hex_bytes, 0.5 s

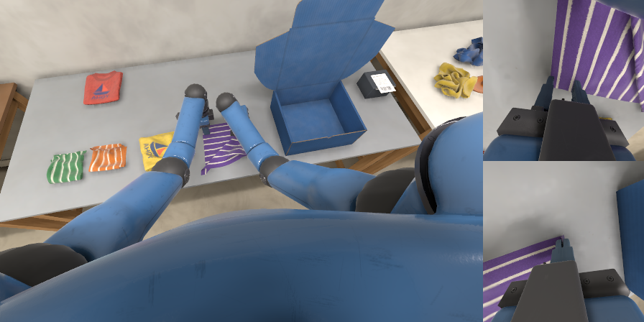R 8 774 543, 29 92 28, 95 -32 7, 2. L -164 772 505, 0 100 2, 17 2 -99, 38. Base. Camera 1594, 0 92 40, 100 0 0

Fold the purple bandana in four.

800800800800800800F608187FD8447D68027FF990800800800
